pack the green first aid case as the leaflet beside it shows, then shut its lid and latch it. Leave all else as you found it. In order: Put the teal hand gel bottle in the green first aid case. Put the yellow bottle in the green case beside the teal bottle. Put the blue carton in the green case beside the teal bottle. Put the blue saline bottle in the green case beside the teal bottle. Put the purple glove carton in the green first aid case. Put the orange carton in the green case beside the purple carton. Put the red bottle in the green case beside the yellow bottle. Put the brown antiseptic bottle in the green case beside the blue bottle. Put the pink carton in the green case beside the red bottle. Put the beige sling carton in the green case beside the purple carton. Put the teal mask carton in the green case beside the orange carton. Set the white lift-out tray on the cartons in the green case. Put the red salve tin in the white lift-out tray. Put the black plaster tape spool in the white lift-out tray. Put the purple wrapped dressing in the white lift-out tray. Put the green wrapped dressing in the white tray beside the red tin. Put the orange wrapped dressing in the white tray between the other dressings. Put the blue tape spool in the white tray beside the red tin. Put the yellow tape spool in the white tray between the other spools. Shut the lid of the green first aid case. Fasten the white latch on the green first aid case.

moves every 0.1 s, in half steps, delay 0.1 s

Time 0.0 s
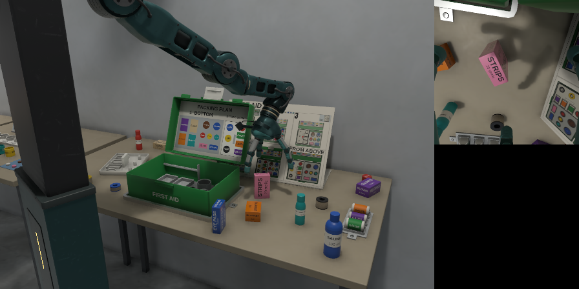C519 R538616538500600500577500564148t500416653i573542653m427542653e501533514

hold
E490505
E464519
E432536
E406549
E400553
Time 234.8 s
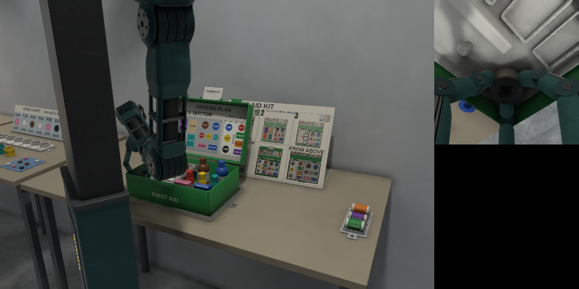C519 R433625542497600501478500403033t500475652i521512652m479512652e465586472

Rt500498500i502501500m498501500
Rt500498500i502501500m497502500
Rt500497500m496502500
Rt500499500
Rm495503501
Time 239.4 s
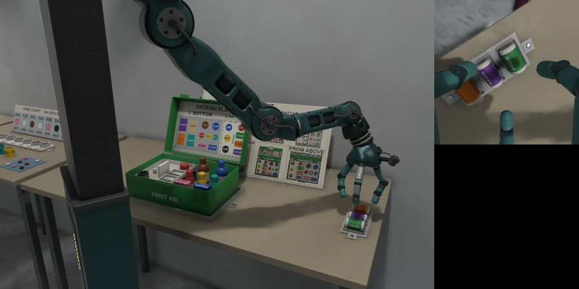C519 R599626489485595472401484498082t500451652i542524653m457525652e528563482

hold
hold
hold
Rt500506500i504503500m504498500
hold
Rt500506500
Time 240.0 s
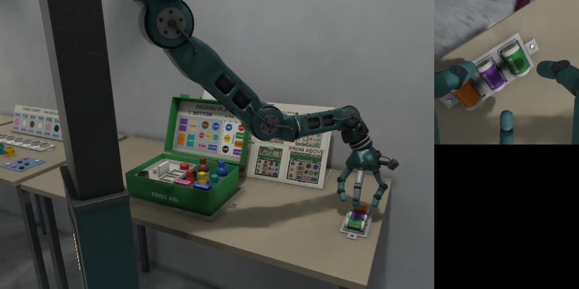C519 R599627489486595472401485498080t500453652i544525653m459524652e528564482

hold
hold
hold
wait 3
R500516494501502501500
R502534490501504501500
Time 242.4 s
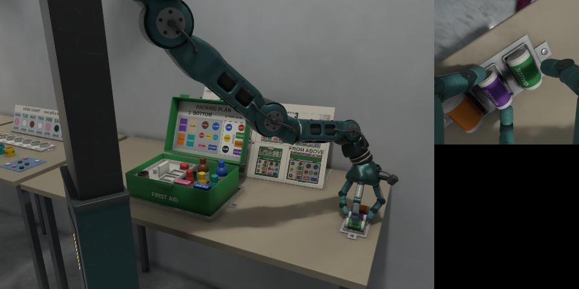C519 R599638487485595473401484499069t500463652i546527653m466519653e530561482

Rm504497500
Rt500500501
hold
Rt500501501
Rt500503500
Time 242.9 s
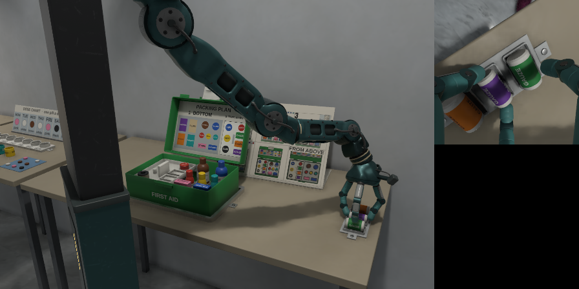C519 R599638487485595473401484499068t500462653i546527653m469518653e530561482

R500498500t500504499
R500496500
R500494500
R500492500
R500488500
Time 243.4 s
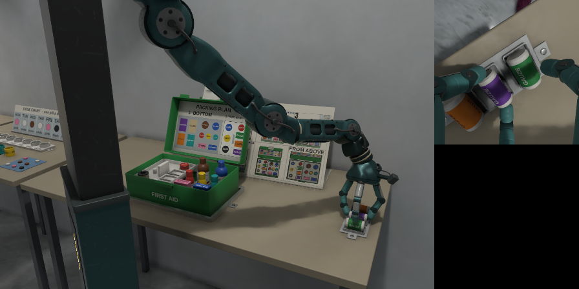C519 R599637487485595473401484499068t500463653i546527653m468518654e530562482

R500482500
R500476500
R500474500
R500482500
hold
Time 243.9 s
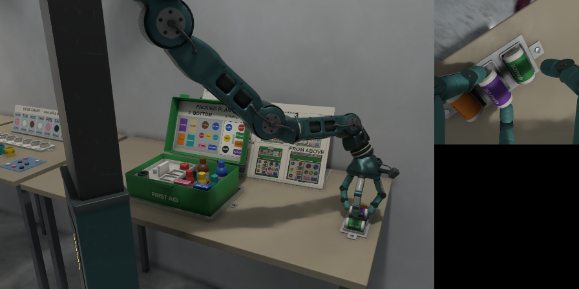C519 R599631487485595473401485499068t500463653i546527653m468518654e528563481

hold
hold
R501482510503500500500
R501466524507502496500
R498456554516500493500
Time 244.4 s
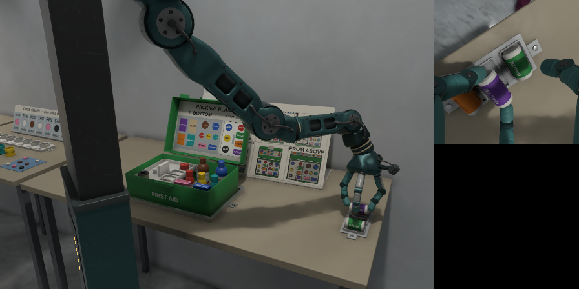C519 R599628490486596476401486499068t500463653i546527653m468518654e528564482

R496460583520498492500
R498464609523494489500
R498472620523490489500
R495480614522488491500
R494484602519488494500
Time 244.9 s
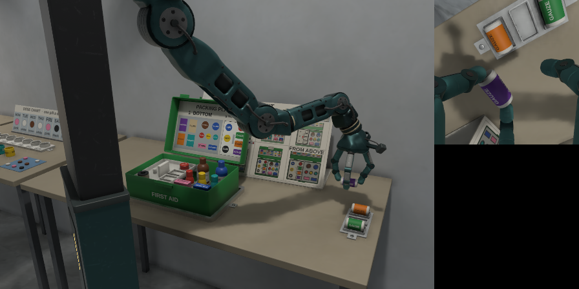C519 R599620516495600494401495491068t500463653i546527653m468518654e525563489

R495488576514492495500
R498492551510494496500
R499496525
hold
hold
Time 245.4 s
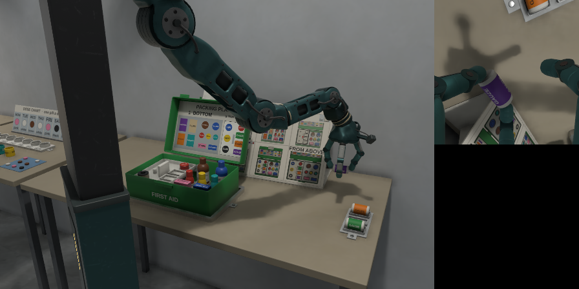C519 R598618529498600501401498486068t500463653i546527653m468518654e525562493

hold
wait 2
B493500500
B480500499
B464500498
B452500497
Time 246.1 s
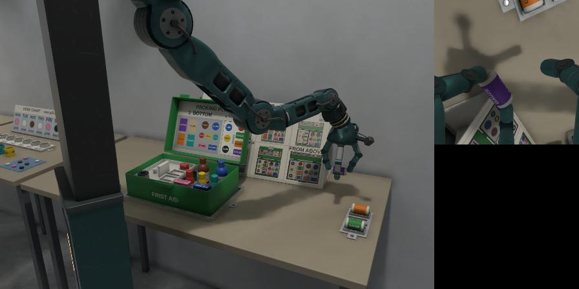C519 R593619526497600500401498487068t500463653i546527653m468518654e518562489

B443500496
B438500496
B437500496
B439500496
B446500496
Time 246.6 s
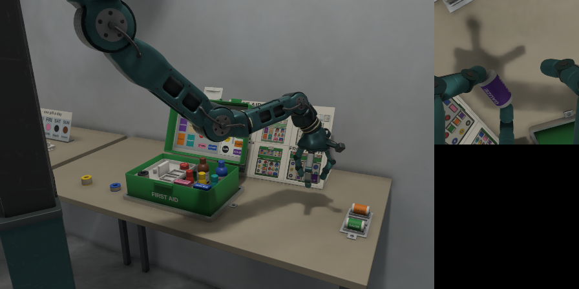C519 R565618509498600501401498488068t500463653i546527653m468518654e491562474

B456500497
B469500498
B483500499
hold
hold
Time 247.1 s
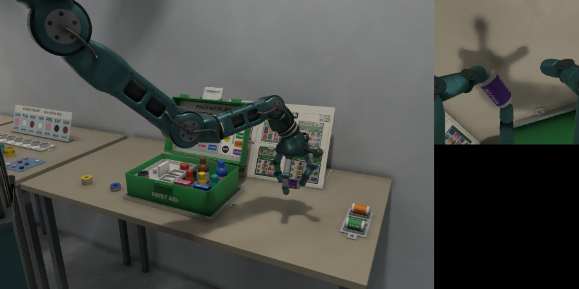C519 R552618501498600501401499489068t500463653i546527653m468518654e478562467

hold
hold
hold
hold
hold
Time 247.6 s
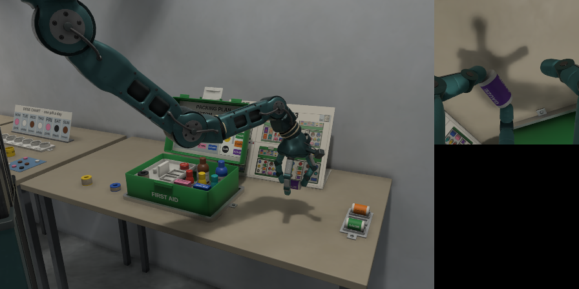C519 R553618501498600501401498488068t500463653i546527653m468518654e479562467

hold
R482498507500504500500
R455494514500508500500
R422488523499514499500
R399486531499518499500
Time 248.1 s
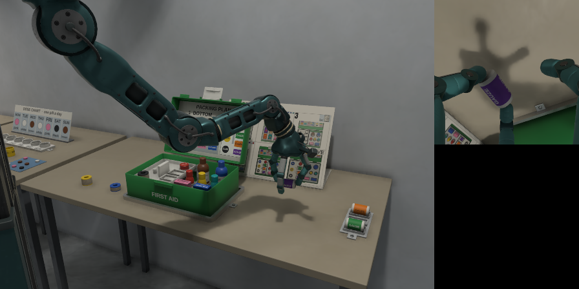C519 R545617504499600501400499494068t500463653i546527653m468518654e472567467

R382484537499520499500
R375484538497518497500
R374484537497516497500
R371484537499512499500
R369482535499510499500
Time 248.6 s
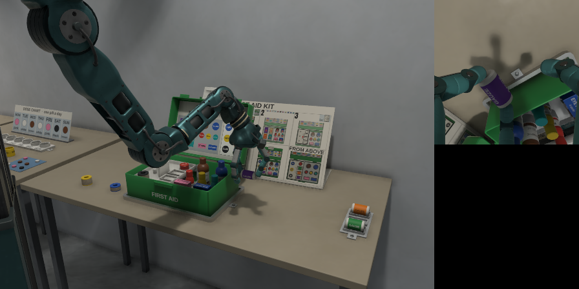C519 R513612513502600500400502509068t500463653i546527653m468518654e453577468

R370482532
R370484532497502500500
R371486534497498500500
R370488532497494500500
R368488531497492500500
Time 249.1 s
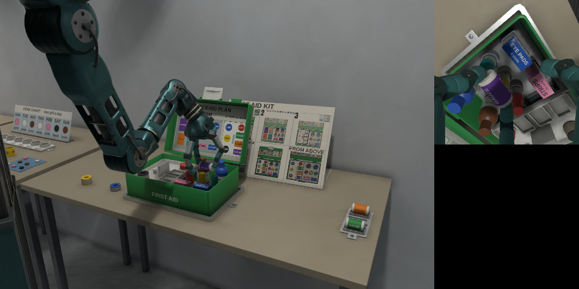C519 R480608522505600498401505510068t500463653i546527653m468518654e438580469

R370494530497488500500
R375500530497486500500
R392512524497486500500
R416524517497488500500
R450540509499492501500
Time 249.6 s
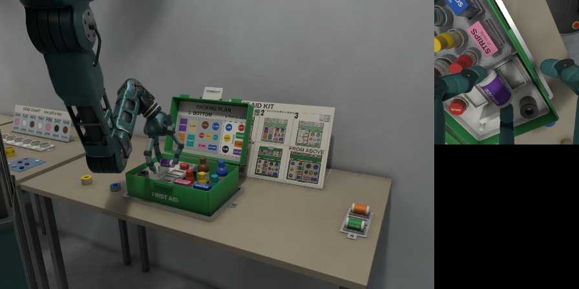C519 R449611528507600497400507498068t500463653i546527653m468518654e427581470

R479550504
R496548501500498500500
R501538501
R500522500
hold
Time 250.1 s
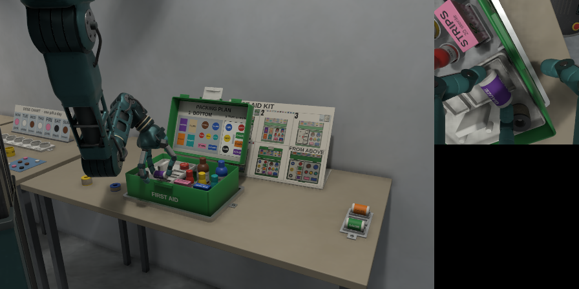C519 R448620529507600496400507497068t500463653i546527653m468518654e426582467

hold
hold
R500510500501500501500
R499518499
R500520497
R500514500
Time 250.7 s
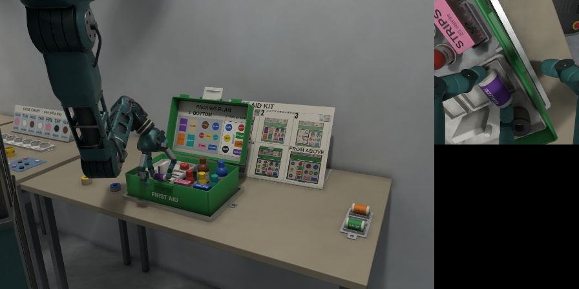C519 R448622528506600497400506497068t500463653i546527653m468518654e426582465

R500508500
R500504500
hold
hold
Rt500494500m496502500
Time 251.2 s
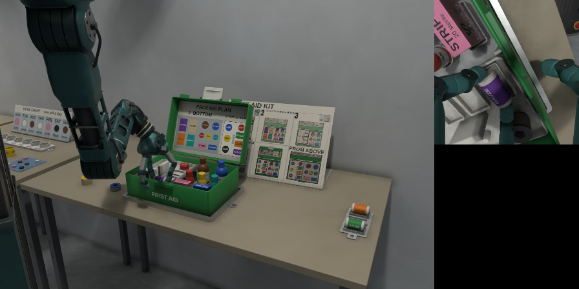C519 R448624528506600497400506497068t500463653i546527653m468518654e426583465

hold
Rt500494500m496503500
Rt500495500m497502500
Rt500498500m498501499
Rt500500499
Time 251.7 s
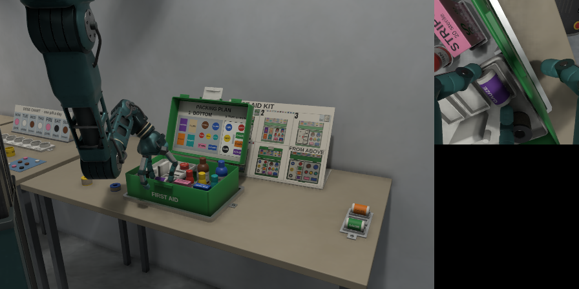C519 R448624528506600497400506497076t500456653i546527653m464521654e426583465

hold
Rt500501500
Rt500501500
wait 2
R500482500
R500464500
R504450499500502500500
R513446499500506500500
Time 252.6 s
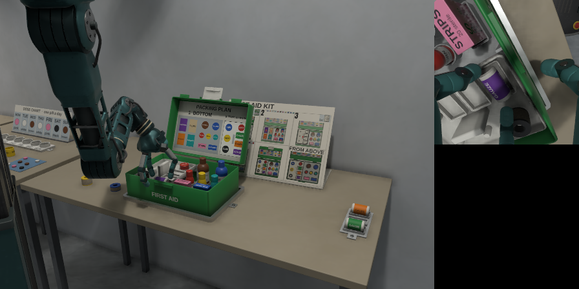C519 R448619528506600497400506497076t500457652i546527653m463521653e426582467

R537452495501514504500
R564464491503522506500
R591478487503528506500
R608486484501532504500
R606492483501530504500
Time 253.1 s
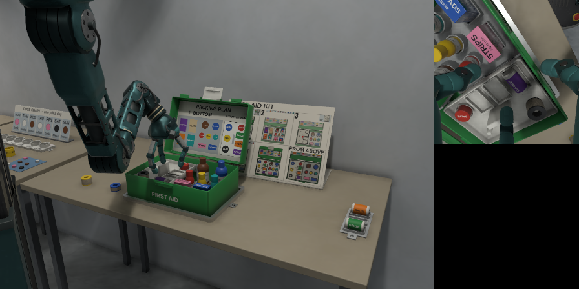C519 R462610526502600499401502514076t500457652i546527653m463521653e434580471

R594496484503524503500
R569498488503516500500
R547500491501510499500
R524500496
R508500500500502500500
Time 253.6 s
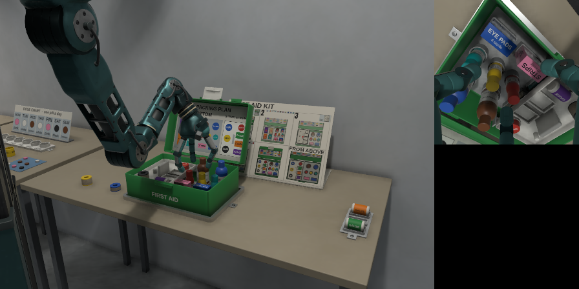C519 R482609523500600500405500531076t500457652i546527653m463521653e441578473

hold
hold
B500500499
R499500499 B500500489
B500500471
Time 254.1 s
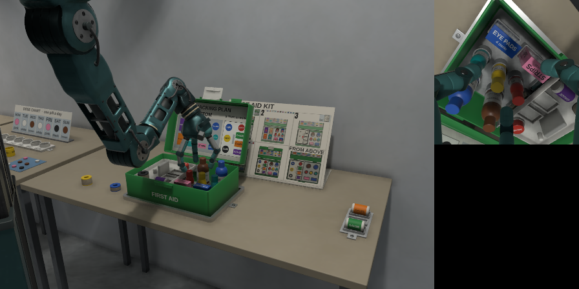C519 R483609523500600500405500532076t500457652i546527653m463521653e442578473

B500500453
R503500497 B500500444
B500500447
B500500461
B501500481
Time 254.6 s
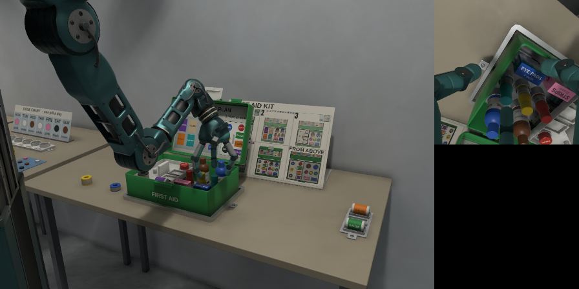C519 R498609508500600500412500548076t500457652i546527653m463521653e449578466

R498500503 B506500496
R497500505 B517500502
B531500502
B544500501
R512504501 B554500501
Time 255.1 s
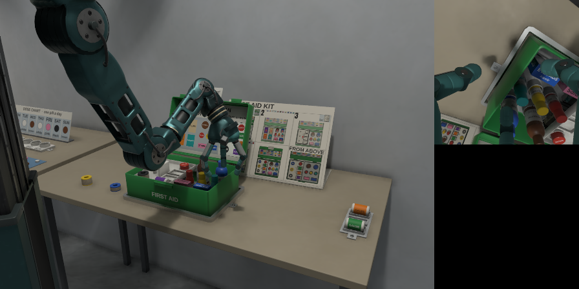C519 R508609511500600500412500548076t500457652i546527653m463521653e460578469

B561500500
B564500500
B565500500
B563500500
B558500500
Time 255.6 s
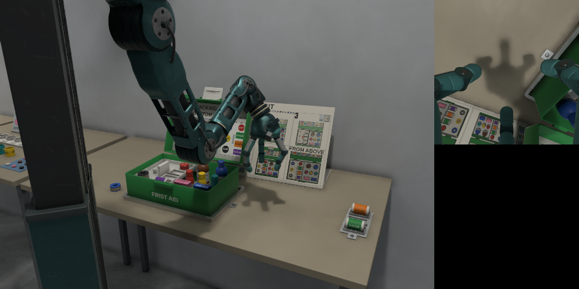C519 R540609520500600500412500548076t500457652i546527653m463521653e491578478

B549500500
B538500500
B525500500
B511500500
B502500509
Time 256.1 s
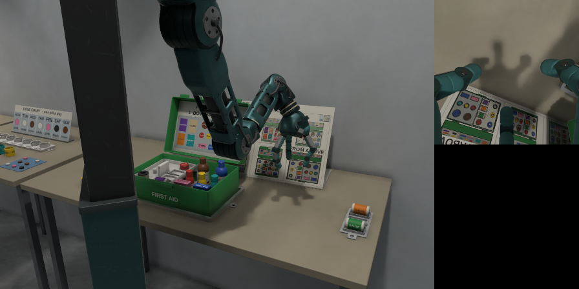C519 R558609525499600500412499548076t500457652i546527653m463521653e508578483

B499500526
B499500545
R500502503 B500500555
B500500553
B500500539
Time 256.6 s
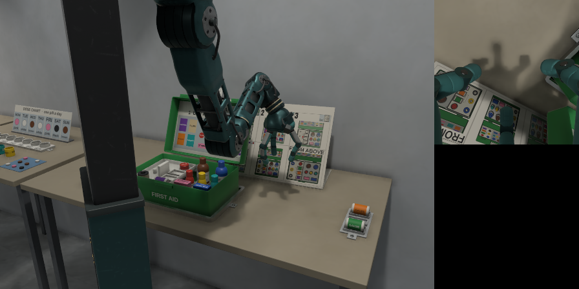C519 R544609537500600500406500535076t500457652i546527653m463521653e502578489

B500500519
hold
R503498497
hold
hold
